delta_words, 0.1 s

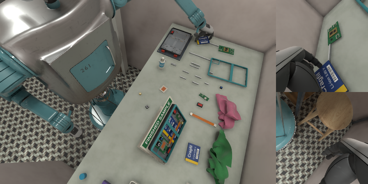R -417 831 147, -60 78 17, 65 61 -45, 96, tips 15 -12 123, 21 106 124, 4 106 125. L 448 683 745, 9 99 14, -99 10 -7, 55, tips 16 1 125, 16 -95 126, 6 -43 72. Base. Camera 1544, -2 90 44, 100 2 0

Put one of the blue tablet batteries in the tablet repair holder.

R right 0 L right 0 close 15t500494501i500506501m500500496
